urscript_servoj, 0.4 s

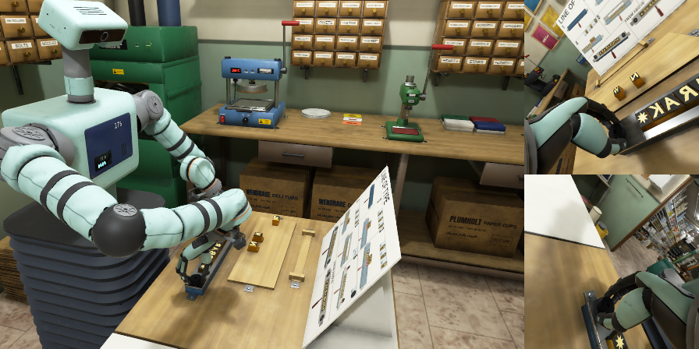R joints 73 36 -79 90 150 -135 -89, 377 -132 39, 0 0 -100, -86 -51 0, 24, tips 13 23 105, 20 61 105, 5 60 106. L joints 28 30 -47 130 59 -143 131, 374 125 39, 0 0 -100, -96 -29 0, 24, tips 13 -23 105, 20 -60 106, 6 -60 105. Torso joints 293. Base. Camera 705 -784 631, -23 89 -40, 97 25 1
servoj([1.2796, 0.6217, -1.3826, 1.5782, 2.6140, -2.3535, -1.5579]) # right
rq_move(178) # right
set_thumb([0.013, 0.023, 0.105]) # right
set_index([0.020, 0.061, 0.105]) # right
set_middle([0.005, 0.060, 0.106]) # right
servoj([0.4880, 0.5253, -0.8244, 2.2759, 1.0317, -2.5043, 2.2800]) # left
rq_move(180) # left
set_thumb([0.013, -0.023, 0.105]) # left
set_index([0.020, -0.060, 0.106]) # left
set_middle([0.006, -0.060, 0.105]) # left
set_torso([0.293])
set_base([0.000, 0.000, 0.0000])

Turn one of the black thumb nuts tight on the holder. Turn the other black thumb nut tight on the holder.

servoj([1.2670, 0.6379, -1.3669, 1.5622, 2.6155, -2.2978, -1.5161]) # right
rq_move(234) # right
set_thumb([0.014, 0.035, 0.101]) # right
set_index([0.019, 0.054, 0.105]) # right
set_middle([0.005, 0.053, 0.104]) # right
servoj([0.5307, 0.6248, -0.8696, 2.3017, 0.9931, -2.3095, 2.1363]) # left
rq_move(236) # left
set_thumb([0.014, -0.036, 0.101]) # left
set_index([0.019, -0.052, 0.104]) # left
set_middle([0.005, -0.053, 0.103]) # left
set_base([0.000, 0.000, 0.0003])
